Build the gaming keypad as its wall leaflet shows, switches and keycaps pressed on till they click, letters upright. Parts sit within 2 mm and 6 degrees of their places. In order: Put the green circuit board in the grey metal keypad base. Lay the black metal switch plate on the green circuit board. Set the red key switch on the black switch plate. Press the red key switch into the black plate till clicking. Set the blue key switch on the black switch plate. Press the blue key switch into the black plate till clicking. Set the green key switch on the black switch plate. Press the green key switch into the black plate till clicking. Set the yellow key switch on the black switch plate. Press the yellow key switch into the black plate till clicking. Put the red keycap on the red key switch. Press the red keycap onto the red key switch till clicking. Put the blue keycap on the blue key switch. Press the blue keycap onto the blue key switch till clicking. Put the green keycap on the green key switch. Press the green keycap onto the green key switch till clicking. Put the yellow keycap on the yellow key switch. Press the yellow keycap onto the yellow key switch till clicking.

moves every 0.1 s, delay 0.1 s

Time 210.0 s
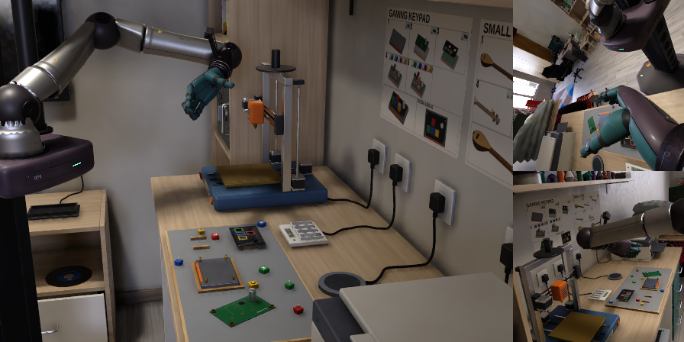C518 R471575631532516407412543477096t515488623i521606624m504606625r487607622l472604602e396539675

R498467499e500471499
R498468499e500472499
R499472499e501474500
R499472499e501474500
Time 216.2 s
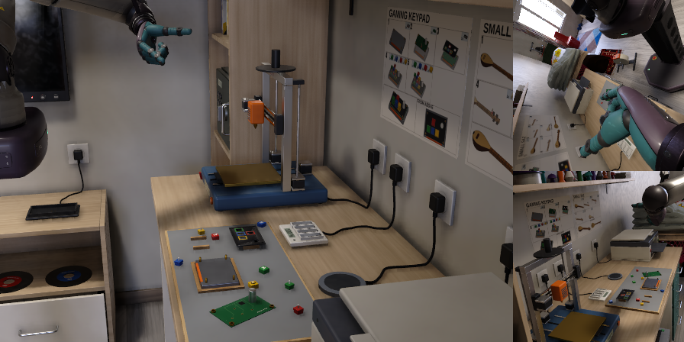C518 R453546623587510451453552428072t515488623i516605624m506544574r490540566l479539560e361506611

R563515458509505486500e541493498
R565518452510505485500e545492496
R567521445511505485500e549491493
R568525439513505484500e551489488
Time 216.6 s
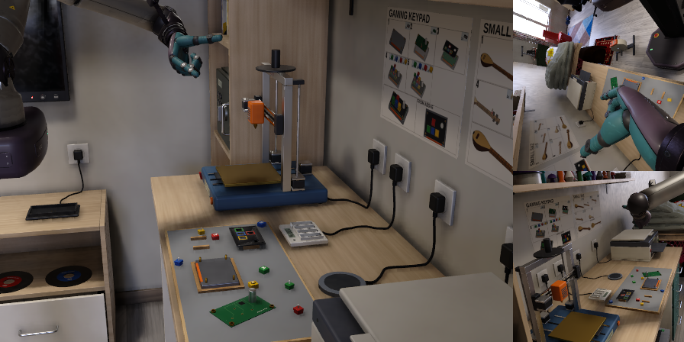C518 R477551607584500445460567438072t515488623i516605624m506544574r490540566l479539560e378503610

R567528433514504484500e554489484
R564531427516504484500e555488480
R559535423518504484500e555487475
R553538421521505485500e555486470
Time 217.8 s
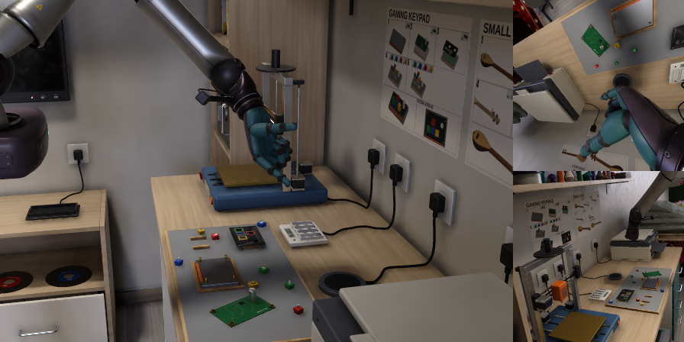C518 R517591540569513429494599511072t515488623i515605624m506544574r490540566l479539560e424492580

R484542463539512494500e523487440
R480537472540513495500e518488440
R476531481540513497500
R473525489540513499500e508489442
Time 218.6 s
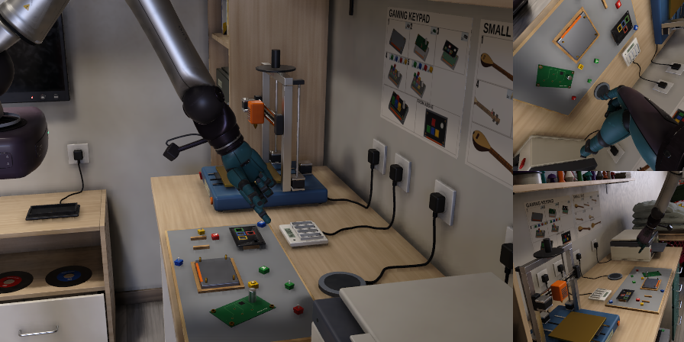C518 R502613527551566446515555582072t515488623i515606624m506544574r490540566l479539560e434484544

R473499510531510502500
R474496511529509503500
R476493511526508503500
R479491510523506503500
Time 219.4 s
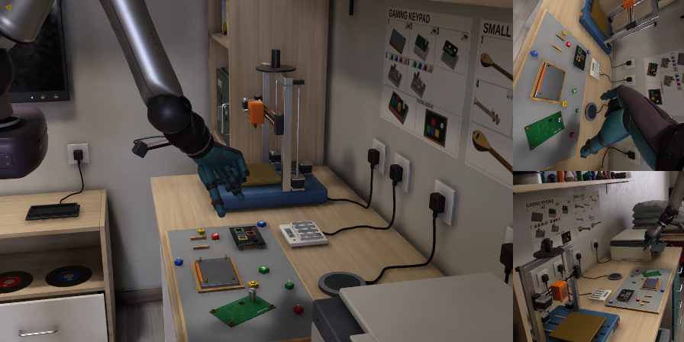C518 R487611535540590484530504595072t515488623i515606624m506544574r490540566l479539560e430480522

R494497503505501501500
hold
R498499500
hold
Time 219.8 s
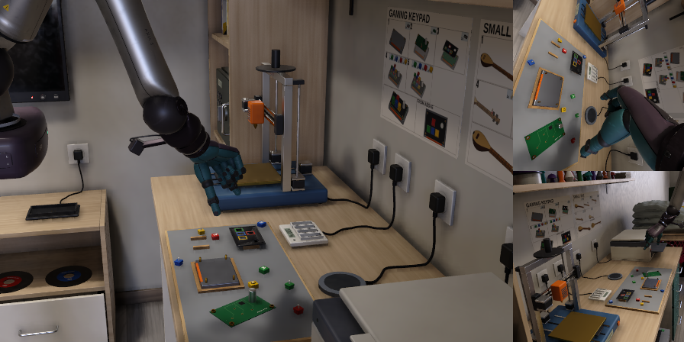C518 R486610536539591487531500595072t515488623i515606624m506544574r490540566l479539560e429480521

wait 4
R498499499
hold
hold
R499499500
hold
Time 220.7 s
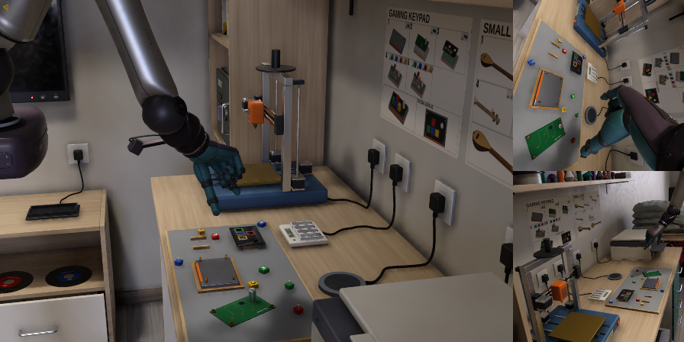C518 R486610536539591487531500595072t515488623i515606624m506544574r490540566l479539560e429480521

hold
R501505499500496500500t500511501i500489501
R503511498500493500500
R504516497500490499500t500514501i500486501
R504518496500489499500t500512500i500487500
R504518496500488499500t500513500i500486500
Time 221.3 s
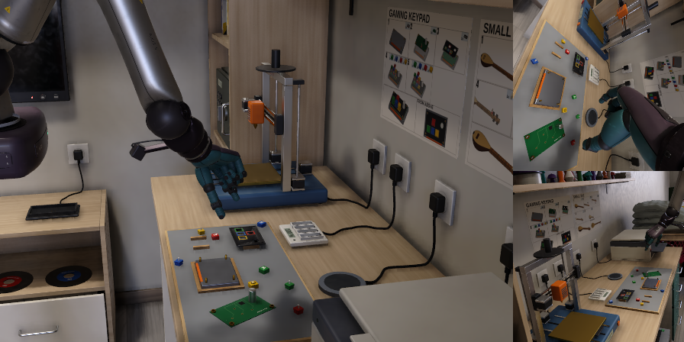C518 R487614536540591490523500597051t515501624i516591625m506544574r490540566l479539560e433484519

R504519496500488499500t500513500i500488500
R505519496500488499500t500512500i500488500
R505519496500488499500t500510500i500488500
R505518497500488499500t500509500i500495500
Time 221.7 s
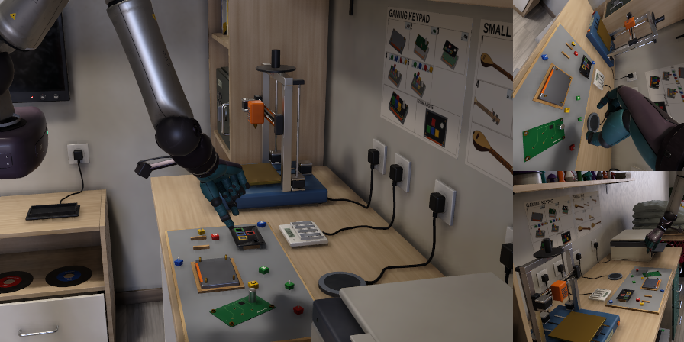C518 R489620535542591496510500600028t515516624i516575625m506544574r490540566l479539560e439490517

R505519497500488499500t500507500i500496500
R505519497500488499500t500505499i500492499m500500499r500500499l500500499
R505519496500488500500t500503500i499497500m500500501
R505519496500488500500t501509498i501491498m500500499
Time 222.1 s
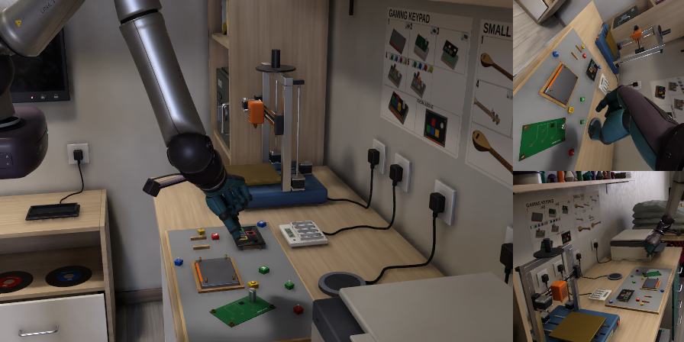C518 R491626534543590502496500600015t515525624i516567625m506543574r490540566l479539559e444497516

R505519497500488499500t500499500i500502500m500500501
R505519497500488499500t500499500r500500501
R505518497500488499500t499496501i499505501l500500501
R505518496500488499500
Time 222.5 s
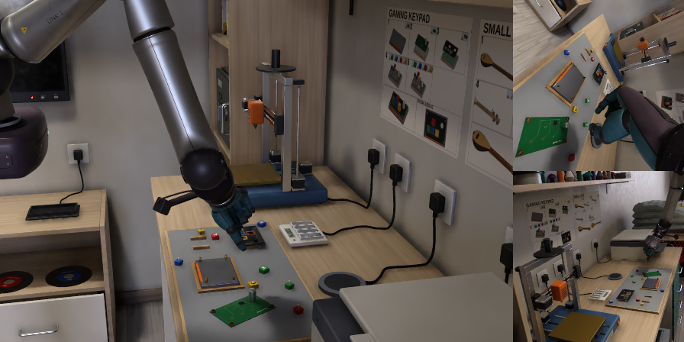C518 R493632533543590507484500599013t515527624i516566625m506543574r490540566l479539559e447503516

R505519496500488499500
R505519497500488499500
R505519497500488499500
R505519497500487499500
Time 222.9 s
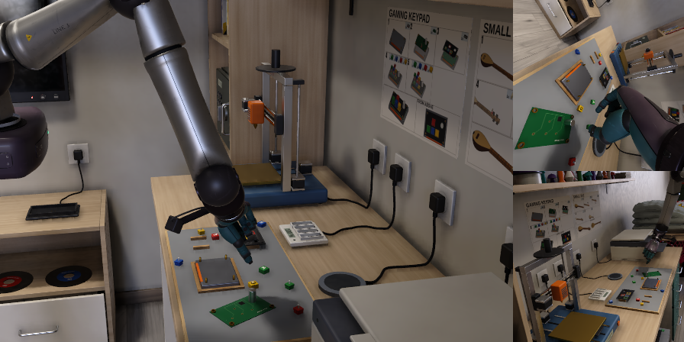C518 R495638532542590513471500596016t515525624i515568625m506543575r490540566l478539560e451511515

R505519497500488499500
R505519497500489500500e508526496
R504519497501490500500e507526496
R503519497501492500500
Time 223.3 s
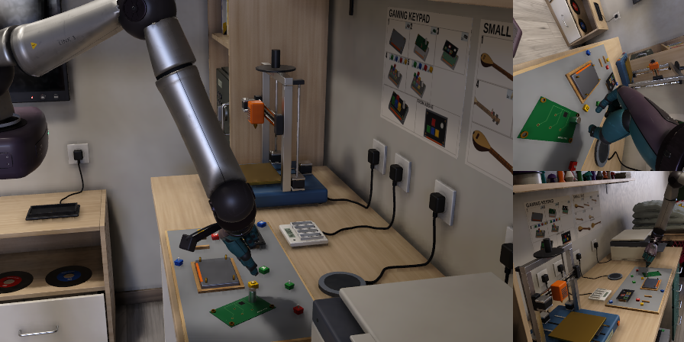C518 R497646532540589519456500590016t515525624i515568625m506543575r490540566l478539560e455521515

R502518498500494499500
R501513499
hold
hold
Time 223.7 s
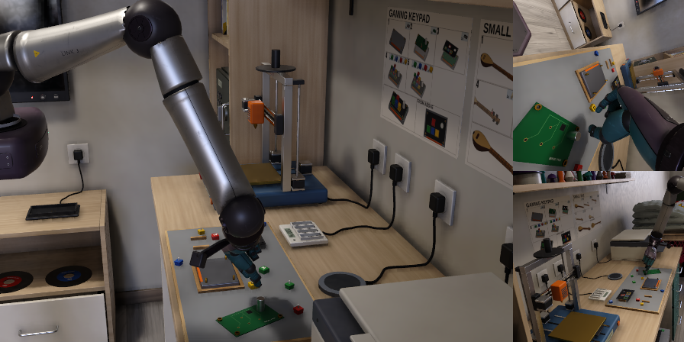C518 R498651531539589522451500587016t515525624i515568625m506543575r490540566l478539560e456526514

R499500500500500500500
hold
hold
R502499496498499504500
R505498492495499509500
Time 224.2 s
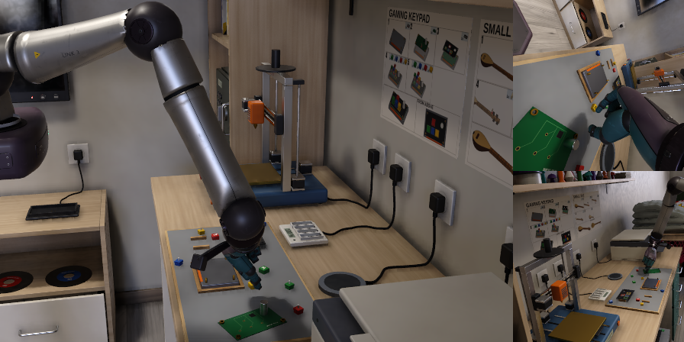C518 R498651531539589522450500587016t515525624i515568625m506543575r490540566l478539560e456527515

R509498488492498513500
R511499485490497516500
R511499483489497518500
R512499482489497519500
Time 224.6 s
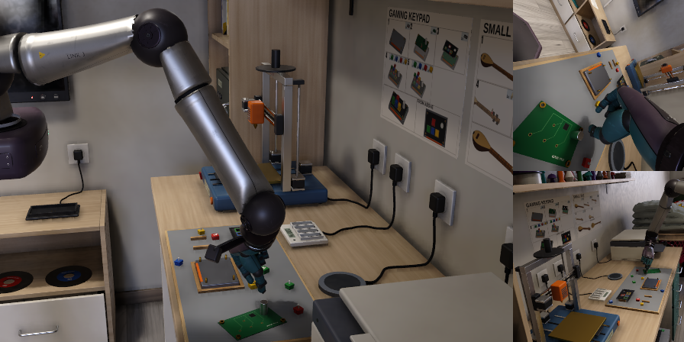C518 R500651527525596515448500585016t515525624i515568625m506543575r490540566l478539560e458530519

R511500482488497518500
R511503484489497517500
R507510489491498512500
R504518493495499508500
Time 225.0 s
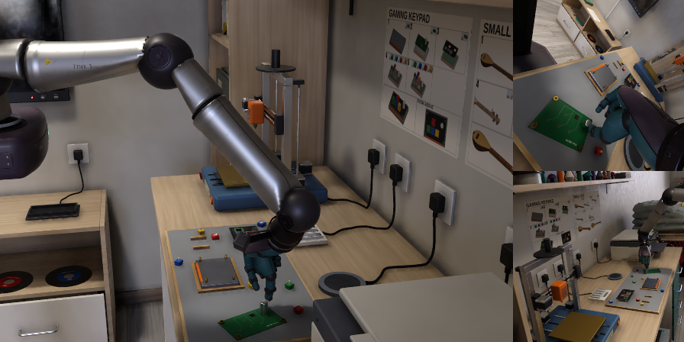C518 R504653520503600503445499584016t515525624i515568625m506543575r490540566l478539560e460544524

R501520497
R499517499
R499510500
R499505500
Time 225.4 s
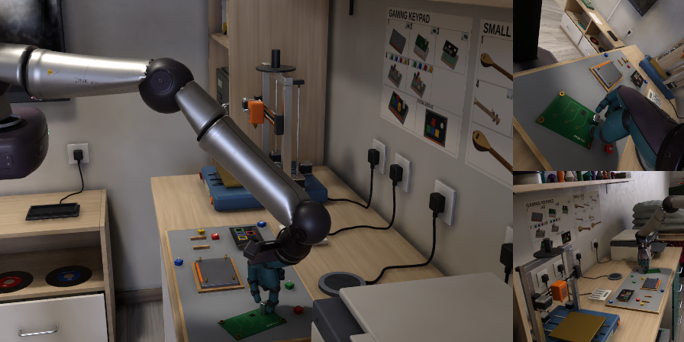C518 R504658519499600501445499583016t515525624i515568625m506543575r490540566l478539560e460551523

hold
hold
hold
Rt500506500i500496500
hold
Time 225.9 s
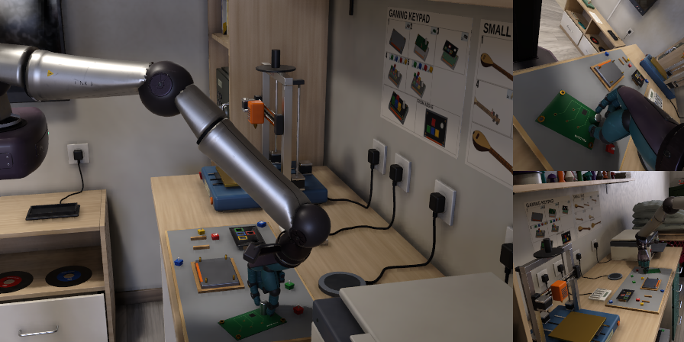C518 R504659519500600501445499584014t515526624i515567625m506543575r490540566l478539560e460552523

Ri500496500
Rt500504500i500496500
Rt500504500i500496500
Rt500504500i500495500
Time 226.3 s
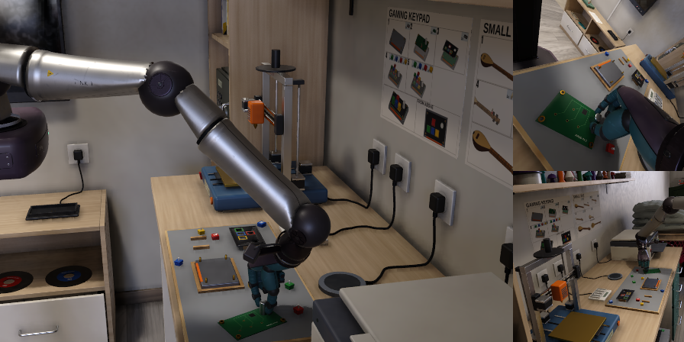C518 R504659519500600501445499583006t515532624i515562625m506543575r490540566l478539560e460552523

Rt500505500i500495500
Rt500502499i500498499
Rt501507498i501494498m500500498r500501498l501501498
Rt501510496i502490496m500500497r500500497
R499498500r500500497l501500497
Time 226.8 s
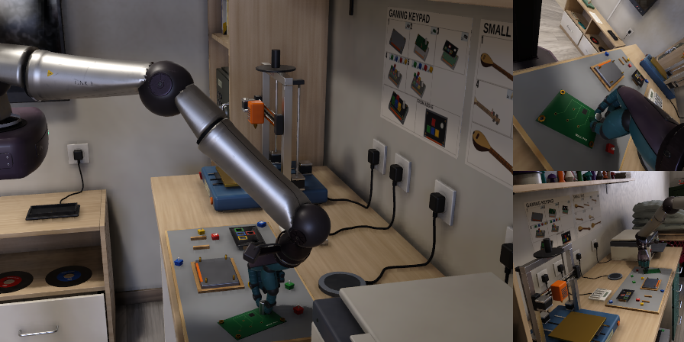C518 R504659519500600501445499583003t515534624i516560625m506544573r490540565l479540558e460552523

R499489500t501511497i502490497m500500497r500500497l501500497
R499480500m500500497r500500497
R497471503499505500500i501490497m500500497r500500497l500500498
R494467507499512500500m500500497r500500497l500500498e500456504
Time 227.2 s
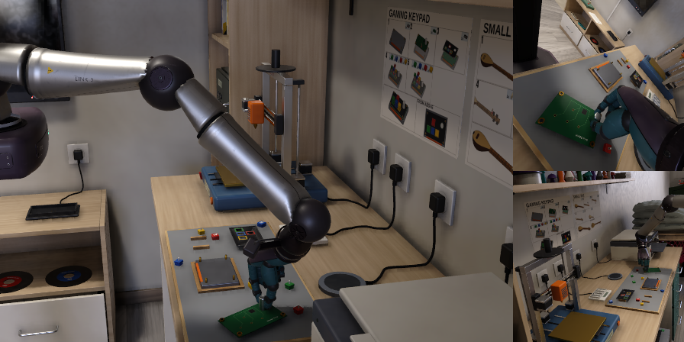C518 R504654519500600501446499584003t515534624i516560625m506544569r490540561l479540555e460547524

R491471513500522500500m500500497l500500498
R488478518500530500500i502489497m500500497r500501497l500501498
R486487521500536500500m500500497l500501498
R485492522500538500500
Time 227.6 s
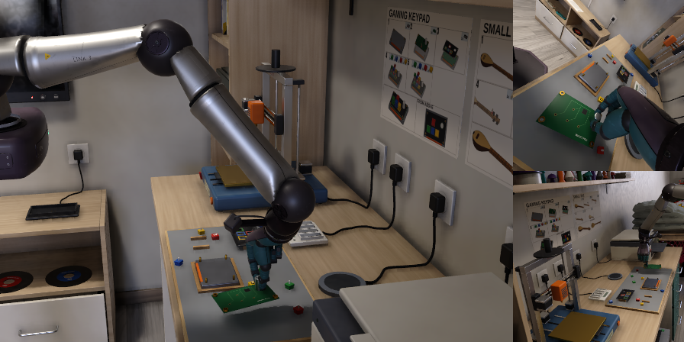C518 R501647524500600500473500596003t515534624i516560625m507544566r490540558l479540553e459531526

R484496522500539500500m500500497r500501498l500501498
R484498521500539500500
R484499521500539500500
R485499522500539500500i501489496m500501499r499502499
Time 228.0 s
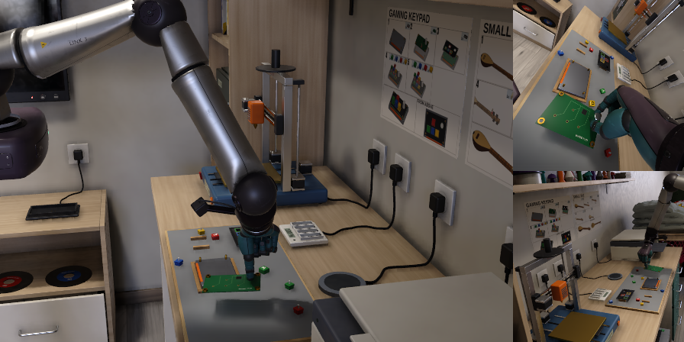C518 R497646532500600500517500599003t515534624i516560626m507544563r490541556l478541551e456519527

R485499522500539500500e490474494
R485499522500539500500
R484499521500539500500
R484499522500539500500
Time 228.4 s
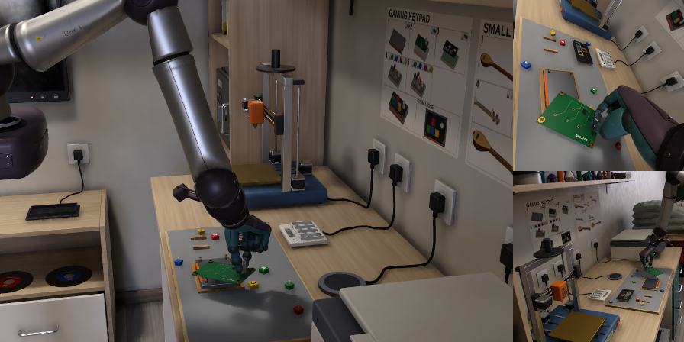C518 R492646539501600500558499581003t515534624i516560625m507545562r490543556l478541551e453511525

R483499522500538501500e496488521
R483500522500539501500
R484501521499539500500
R486503519499538500500
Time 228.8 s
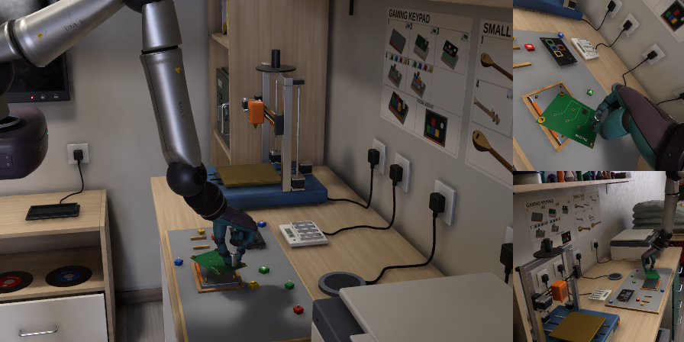C518 R487646547499600501587500549003t515534624i516560625m507545562r490543556l478541551e452508535

R489508514499530499500
R492513509499521499500
R496512504499512499500
hold
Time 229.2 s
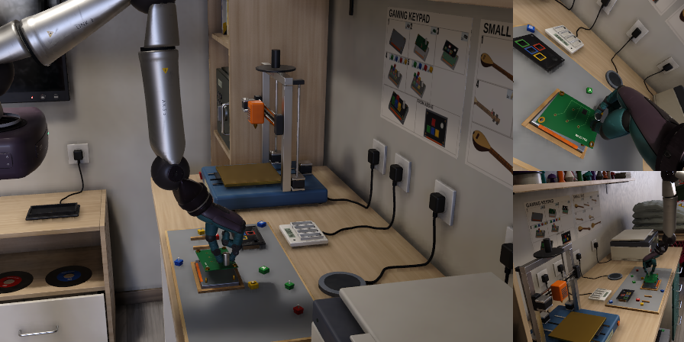C518 R484649551500600500597500523003t515534624i516560625m507545562r490543556l478541551e451511550

hold
hold
hold
R499503499500501500500
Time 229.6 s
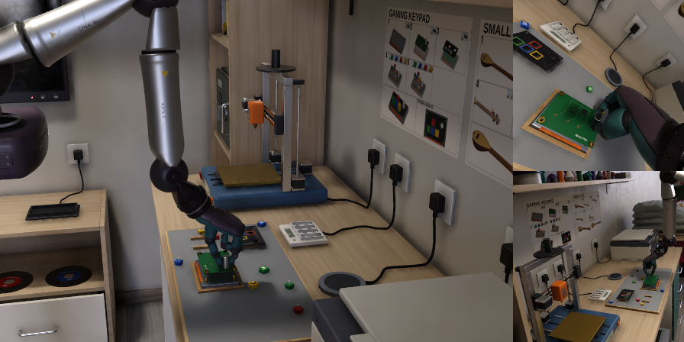C518 R484650551500600500598500521003t515534624i516560625m507545562r490543556l478541551e452511551

R499506499
R498508499
R499508499
R499508499
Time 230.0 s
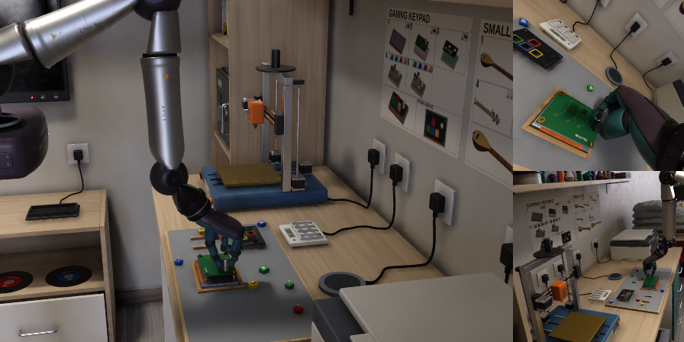C518 R484652551500600500598500520003t515534624i516560625m507545562r490543556l478541551e452513552

R499507500
R499507500
R499507500
R499505500
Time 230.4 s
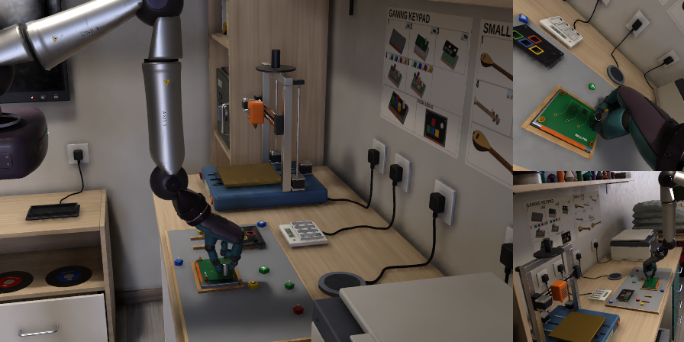C518 R484655551500600500598500520003t515534624i516560625m507545562r490543556l478541551e453516552

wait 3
Rt501509498i501492498
Rt500503499i500497499
Rt500499500i500501500
Rt500497500i499503500
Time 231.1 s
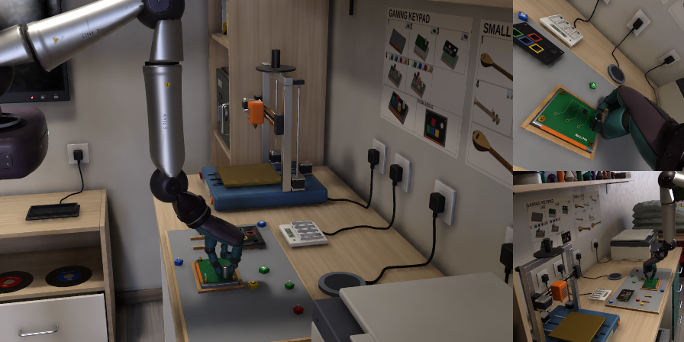C518 R484656551500600500598500520005t514533625i515561625m507545562r490543556l478541551e454517552

Rt501495500i500505500
Rt501493500i500507500m500499505r500498504l500500503
Rt501495500i500504500m500499504r500499504l500499503
Rm500499508r500498507l501498506
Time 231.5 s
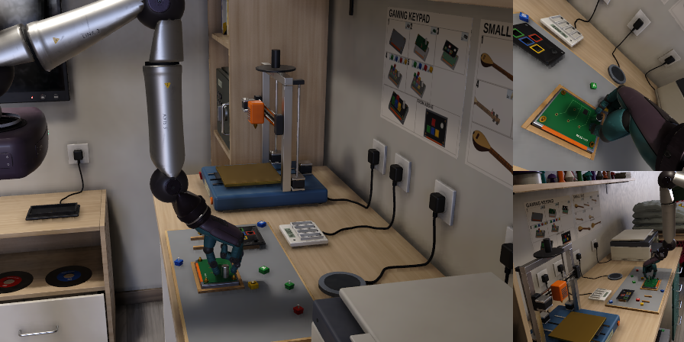C518 R484656551500600500598500520014t515526625i515567625m507544566r490541559l478541553e454517552

Rm500500505l500499504
Rr500500504l500500503
Rm500500502r500500502l500500502
Rm499500502r500500502
hold
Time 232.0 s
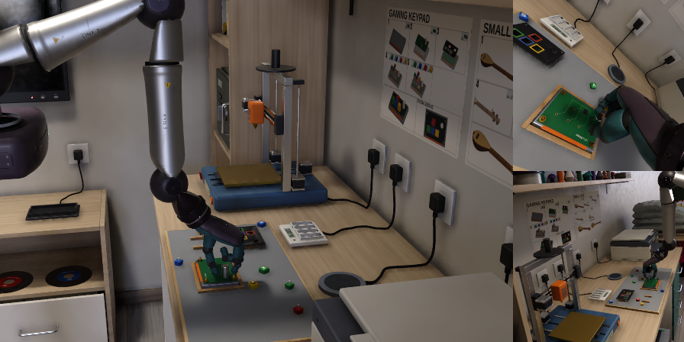C518 R484656551500600500598500520015t515526625i515567625m506544572r490541565l478540558e454517552

Rm500500502r500500502l501500501
Rm500500502
R500494499t500489500i500512500
R500484499t500477500i500523500
R501476505499501499500t500472500i500528500
R502473516496500499500
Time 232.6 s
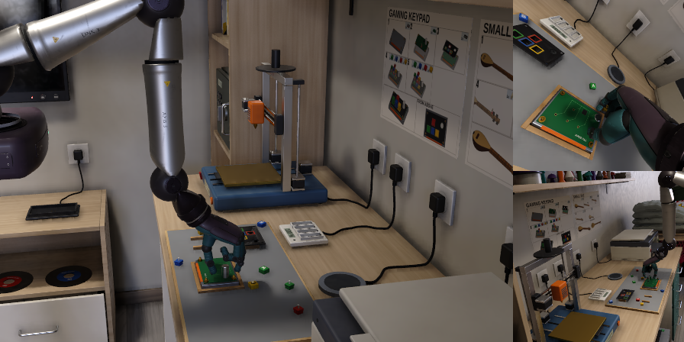C518 R484654551500600500598500520030t515516625i515578626m506543574r490541566l479540559e453515552

R503478528494500498500
R505486537491499498500
R506493542490500498500
R507497544489500498500
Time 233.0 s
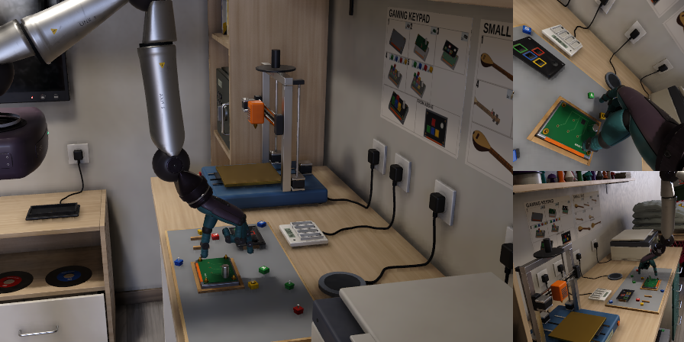C518 R485647559502600492598500520059t515496625i515597626m506543574r490541566l479540559e445509568

R507499545489500497500
R507499545489499497500
R507499544488499497500
R507499545488499497500
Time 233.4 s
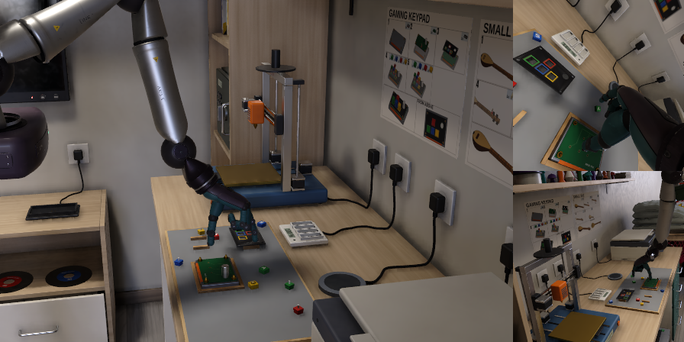C518 R488646572504598482598500520059t515496625i515597626m506543574r490541566l479540559e435512585

R507500545489500497500
R507499545489500497500
R507499545489499497500
R507498546489499497500
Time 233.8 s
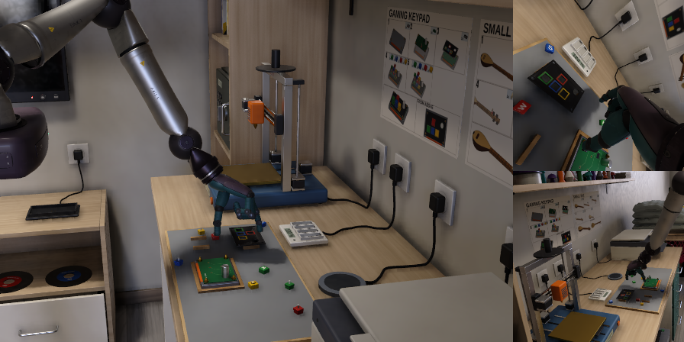C518 R491647587507594468598500520059t515496625i515597626m506543574r490541566l479540559e408528612

R507500546489499497500
R507504545489499496500
R505510538491499497500
R503518526494499498500
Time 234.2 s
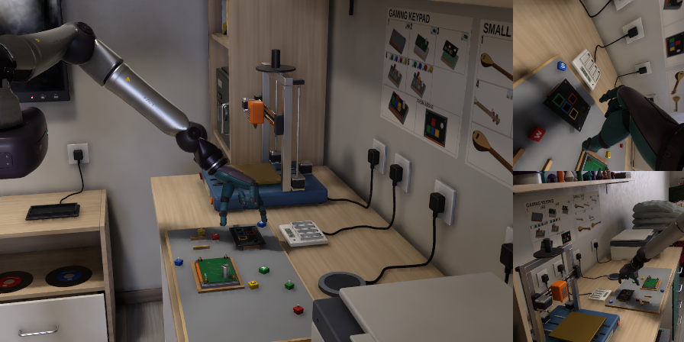C518 R494647602510589456598499522059t515496625i515597626m506543574r490541566l479540559e388552620

R501519513
R500514504
hold
R499501499500500499500
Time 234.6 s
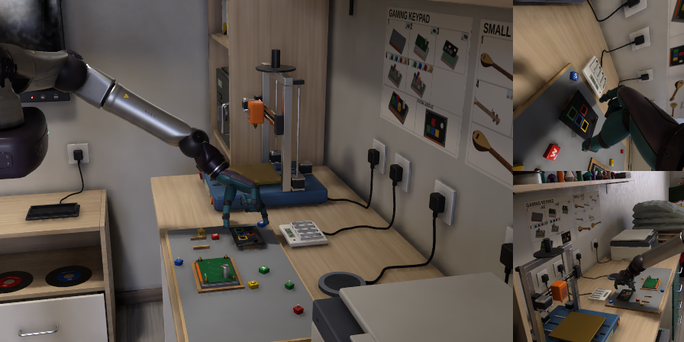C518 R494652607511587453598499522059t515496625i515597626m506543574r490541566l479540559e386561619

hold
hold
hold
hold
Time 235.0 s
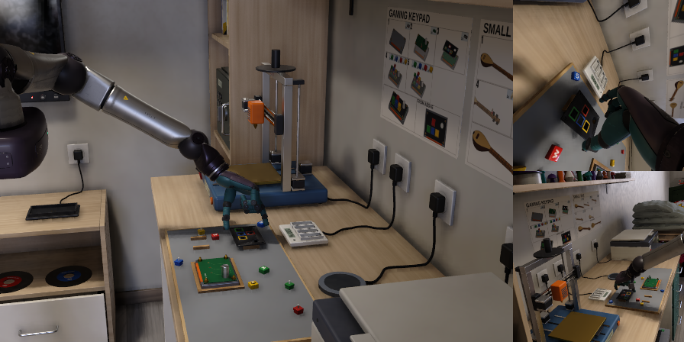C518 R494653607512587453598499522059t515496625i515597626m506543574r490541566l479540559e386561619

hold
R500499498
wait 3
R499508499
R499516499
R499521498
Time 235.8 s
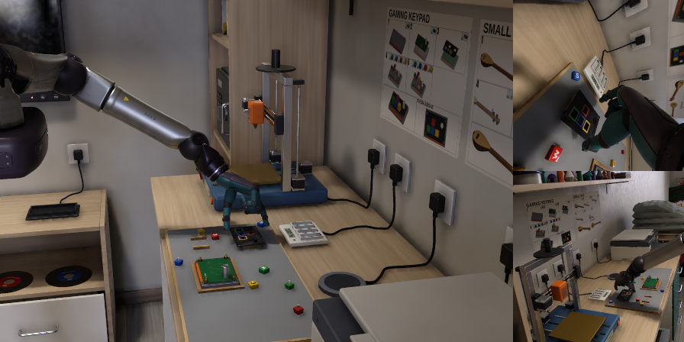C518 R494655607512587453598499522059t515496625i515597626m506543574r490541566l479540559e386563619

R500519499
R500512499
R499506499500500500500
R499501499
